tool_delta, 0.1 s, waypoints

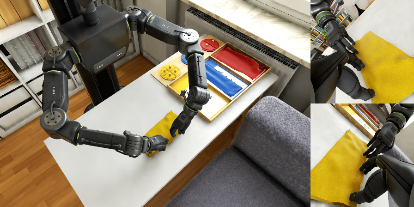R -37 901 408, 2 100 1, 84 -2 54, 54, tips 12 6 104, 20 72 105, 5 73 105, -8 34 56, -18 33 50. L 63 902 495, -1 100 -1, 72 2 69, 54, tips 13 -6 104, 20 -73 105, 5 -73 105, -8 -34 55, -18 -33 50. Base. Camera 926, -4 81 58, 100 5 0

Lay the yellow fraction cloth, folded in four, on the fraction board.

R500500505500500500501t500500500i500500500m500500500r500500500l500500500 L500499504500500500501t500500500i500500500m500500500r500500500l500500500 B500500500
